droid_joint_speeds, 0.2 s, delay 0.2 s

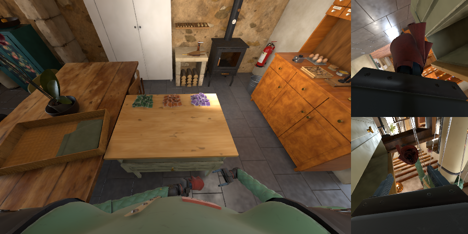R joints 4 32 -39 45 134 -107 38, 369 -331 563, -25 95 20, -97 -26 0, 90. L joints 3 27 -74 93 -38 0 -174, 322 -149 607, 30 -88 -38, 78 -1 63, 4. Torso joints 853. Base. Head 0 50. Camera 133 -3 1608, 64 0 -77, 0 -100 0

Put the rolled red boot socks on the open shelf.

[-0.03, -0.08, 0.07, -0.01, -0.01, -0.02, -0.32, 0.15, 0.00, 0.00, 0.00, 0.00, 0.00, 0.00, 0.00, 1.00, 0.000, 0.000, 0.000, 0.00, 0.00, 0.00]
